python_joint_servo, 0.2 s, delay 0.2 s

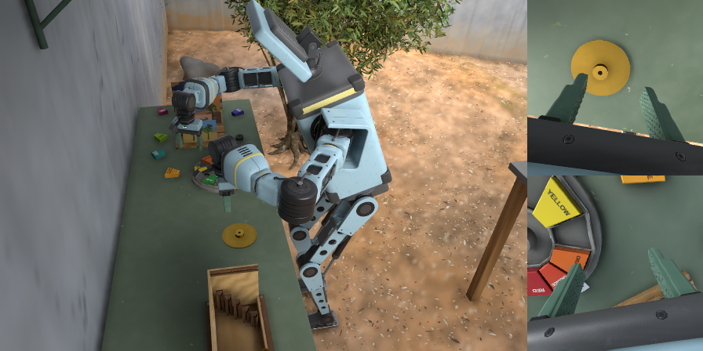R joints 99 27 -75 88 78 -99 -11, 538 -133 93, -1 -1 -100, 94 -34 0, 74. L joints 118 64 -92 124 -86 91 -119, 406 289 142, 1 0 -100, 3 -100 0, 62. Torso joints 446. Base. Camera 400 1376 1071, -8 -79 -61, -99 11 -1
right.servo_j([1.733, 0.468, -1.311, 1.532, 1.367, -1.729, -0.198])
right.gripper.move(0.074)
left.servo_j([2.068, 1.117, -1.611, 2.159, -1.504, 1.592, -2.070])
left.gripper.move(0.062)
torso.move(0.446)
base.move(0.000, 0.000, 0.000)

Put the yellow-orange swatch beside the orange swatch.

right.servo_j([1.726, 0.184, -1.351, 1.056, 1.293, -1.613, -0.470])
left.servo_j([2.068, 1.117, -1.611, 2.160, -1.503, 1.592, -2.069])
